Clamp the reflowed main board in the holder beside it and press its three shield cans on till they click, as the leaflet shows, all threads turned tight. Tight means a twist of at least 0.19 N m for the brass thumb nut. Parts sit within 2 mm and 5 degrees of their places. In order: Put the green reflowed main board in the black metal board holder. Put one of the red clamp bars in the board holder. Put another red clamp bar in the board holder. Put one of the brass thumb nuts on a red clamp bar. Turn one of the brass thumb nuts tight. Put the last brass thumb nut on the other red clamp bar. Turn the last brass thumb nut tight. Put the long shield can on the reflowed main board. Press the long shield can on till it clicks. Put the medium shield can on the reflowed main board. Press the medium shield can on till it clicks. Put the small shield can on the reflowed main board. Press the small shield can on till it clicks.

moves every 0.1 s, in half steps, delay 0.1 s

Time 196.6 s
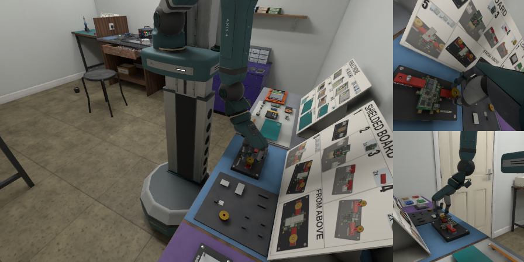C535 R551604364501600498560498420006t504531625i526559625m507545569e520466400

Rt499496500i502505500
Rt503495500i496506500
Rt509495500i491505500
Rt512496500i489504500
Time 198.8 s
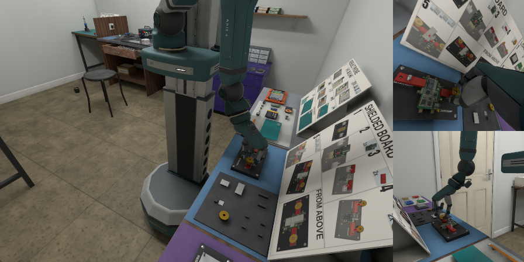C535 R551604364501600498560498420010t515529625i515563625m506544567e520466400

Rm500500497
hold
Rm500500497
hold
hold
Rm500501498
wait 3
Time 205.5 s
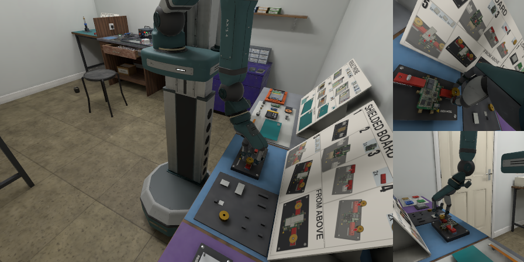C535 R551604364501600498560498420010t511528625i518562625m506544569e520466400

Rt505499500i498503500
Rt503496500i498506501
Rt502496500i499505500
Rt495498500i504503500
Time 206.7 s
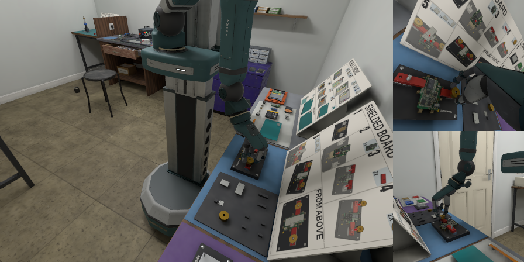C535 R551604364501600498560498420000t501535625i528556624m506544569e520466400

Rt510505499i496495498
Rt511506498i495495497
Rt512507498i494495497
Rt512508498i494494497
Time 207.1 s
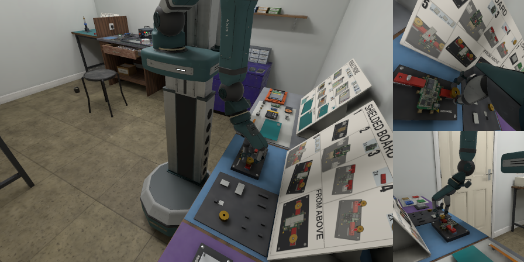C535 R551604364501600498560498420005t505531625i525559625m506544569e520466400

Rt512509497i494493497
Rt511510497i495492497
Rt510511497i497492498
Rt505500500i497502501
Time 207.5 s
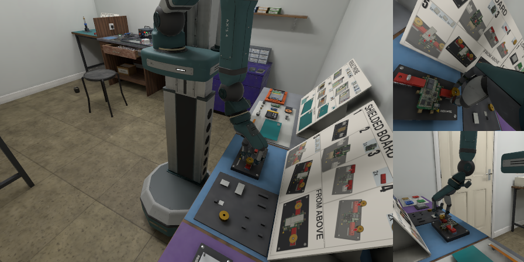C535 R551604364501600498560498420010t513528625i517562625m506544569e520466400

Rt504497500i499505501
Rt503496500i499505500
Rt498497499i502504499
Rt490500500i508501500
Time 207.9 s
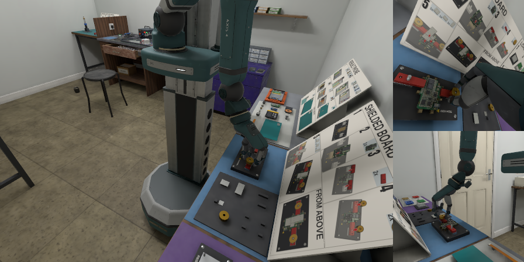C535 R551604364501600498560498420016t517525625i515567625m506544569e520466400

Rt484504500i513496500
Rt485508500i514493500
Rt492509499i508492499
Rt501510500i500491499
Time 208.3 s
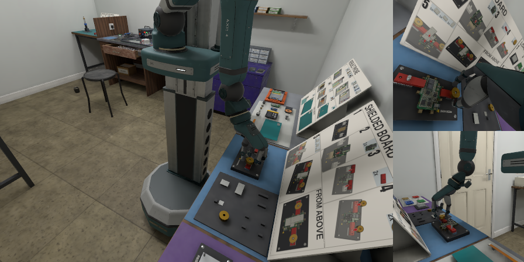C535 R551604364501600498560498420012t502527625i528564625m506544569e520466400

Rt507511499i494489497
Rt509510499i494490497
Rt510506500i496494498
Rt510505500i496494498
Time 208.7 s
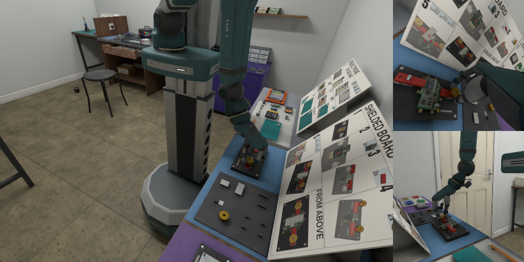C535 R551604364501600498560498420001t501535625i528557625m506544569e520466400

Rt511506499i495495498
Rt511507498i494495497
Rt512507498i493495497
Rt512508497i493494497
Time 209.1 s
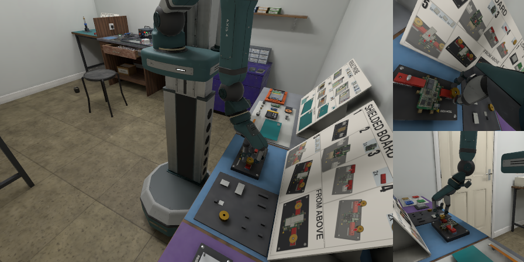C535 R551604364501600498560498420005t505531625i525559625m506544569e520466400

R500500500t511510497i494493497
Rt510511497
Ri499491498
Rt504498500i499503501
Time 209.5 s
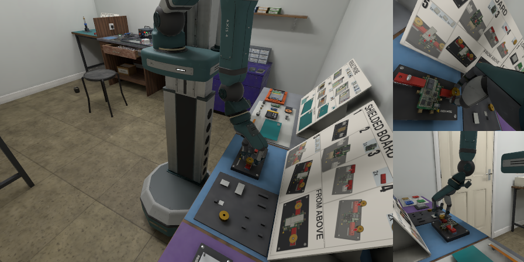C535 R551604364501600498560498420010t514528625i516562625m506544569e520466400

Rt503496500i499506501
Rt501496500i500505500
Rt494498500i506503500
Rt486502500i512498500
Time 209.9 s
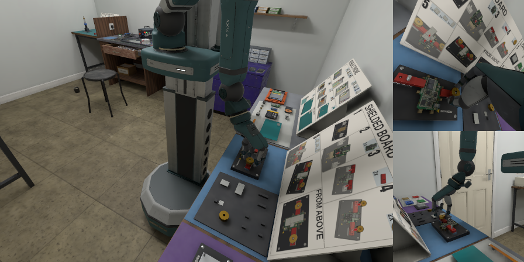C535 R551604364501600498560498420016t516525625i515567625m506544569e520466400

Rt484507500i515494500
Rt489509499i511492499
Rt498510499i503492498
Rt505511499i496490498
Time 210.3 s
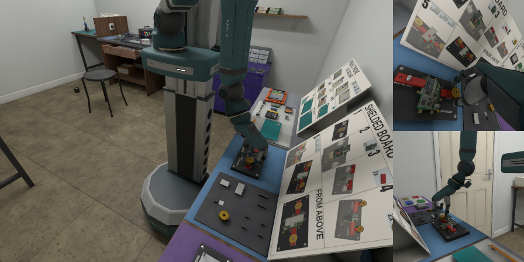C535 R551604364501600498560498420007t500531625i531561625m506544569e520466400

Rt508511499i493489497
Rt510507500i495493499
Ri496494498
Rt510506499i495495497
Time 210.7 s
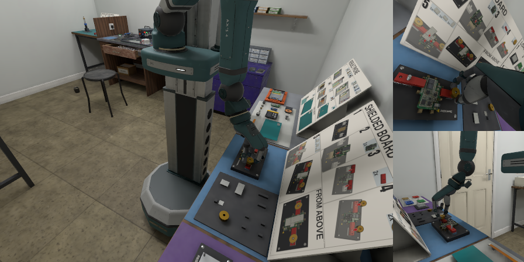C535 R551604364501600498560498420002t502534625i527557625m506544569e520466400

Rt511507498i495495497
Rt512507498i494495497
Rt512508497i494494497
Rt512509497i494493497
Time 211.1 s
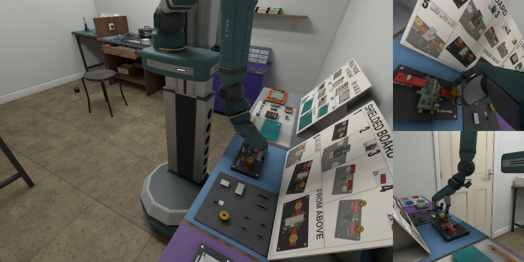C535 R551604364501600498560498420007t507530625i523560625m506544569e520466400

Rt510511497i495492497
Rt509511497
Rt505500500i498503501
Rt503497500i499505501
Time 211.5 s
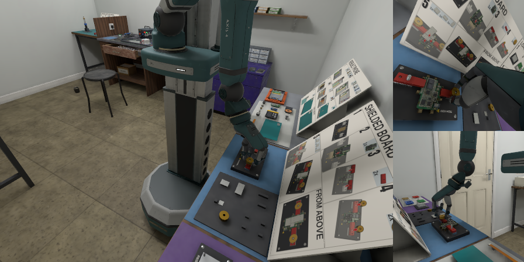C535 R551604364501600498560498420010t514528625i516562625m506544569e520466400

Rt502496500i499506500
Rt496497500i503504500
Rt489501500i510500500
Rt484505500i514495500
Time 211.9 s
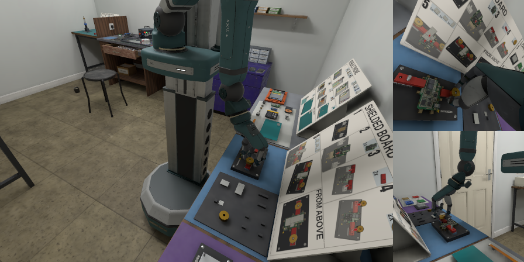C535 R551604364501600498560498420017t514524625i517568625m506544569e520466400

Rt486508500i513493500
Rt494509499i506492499
Rt503510499i499491498
Rt508511499i494489497
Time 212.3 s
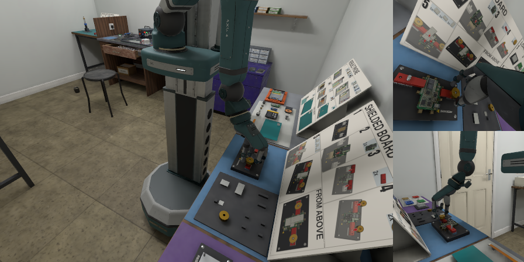C535 R551604364501600498560498420005t499532625i531560625m506544569e520466400

Rt510507500
hold
Rt510506499i496495498
Rt511507499i495495498
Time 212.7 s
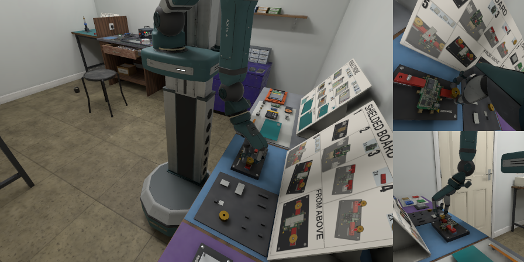C535 R551604364501600498560498420002t502533625i528557625m506544569e520466400

Rt511507498i493495497
Rt511508498i493494497
Rt512509497i494493497
Rt511510497i495492497
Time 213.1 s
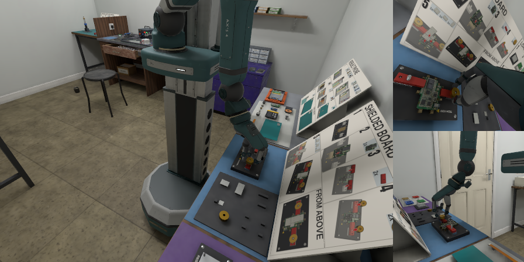C535 R551604364501600498560498420008t508529625i521561625m506544569e520466400

Rt510511497
Rt505500499i497502500
Rt504498500i499504501
Rt503496500i499506501
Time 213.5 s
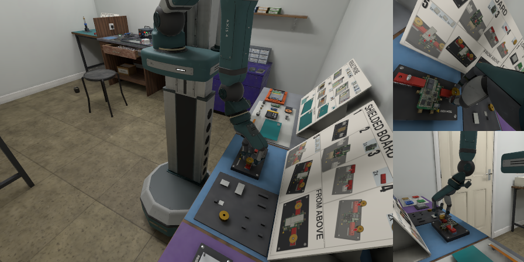C535 R551604364501600498560498420012t514527625i515563625m506544569e520466400

R500500500t499497500i501504500
Rt492499500i507502500
Rt485504500i513497500
Rt485507500i515493500
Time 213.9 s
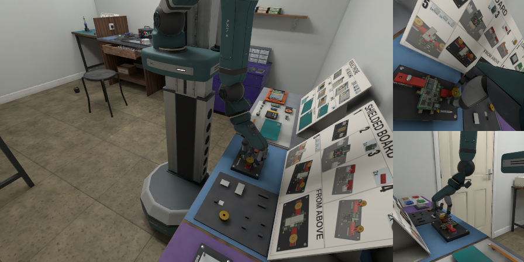C535 R551604364501600498560498420017t514524625i517567625m506544569e520466400

Rt490509499i509492499
Rt499510499i501491498
Rt506511499i495490497
Rt509511499i494490497
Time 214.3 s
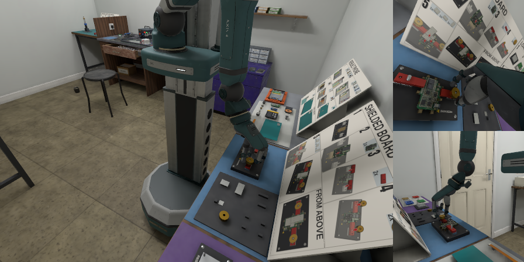C535 R551604364501600498560498420003t500533625i530558624m506544569e520466400

Rt510507500i496494499
Rt510506500i496494499
Rt511506499i495495498
Rt511506498i494495497
